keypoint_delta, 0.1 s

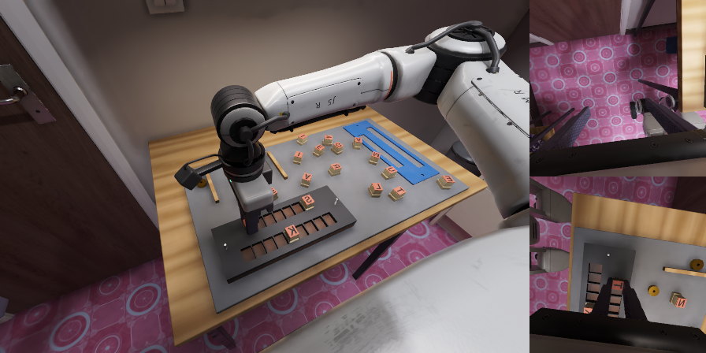R -33 405 241, 0 100 0, -41 0 91, 23. L -418 321 34, 0 100 0, 90 0 43, 128. Base. Head -25 47. Camera 461, 0 73 68, 100 0 0

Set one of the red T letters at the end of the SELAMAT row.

R500500500505500489495500511 B500500500 E501500
